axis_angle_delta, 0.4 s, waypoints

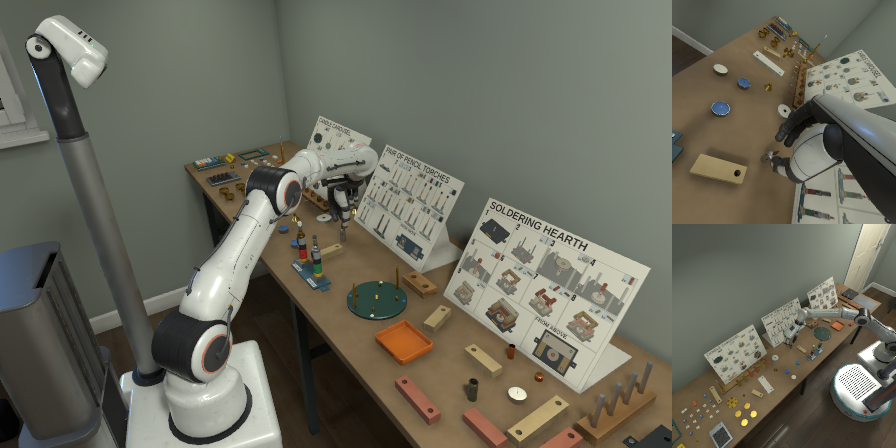R 552 613 86, 1 1 -100, -8 100 1, 30, tips 22 41 177, 33 92 178, 9 92 178, -14 57 94, -31 55 85. Base. Camera 153 -734 827, 24 85 -48, 95 -30 -7

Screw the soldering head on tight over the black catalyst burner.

position: 0.0 -0.1 -4.0; rotation: 0.79 -0.03 -0.61 0.2; gripper: 3.0; thumb: 0.0 0.0 0.0; index: 0.0 0.0 0.1; middle: 0.0 0.0 0.0; ring: -0.1 0.0 0.0; little: 0.0 -0.1 0.0
base: 0.0 0.0 0.0
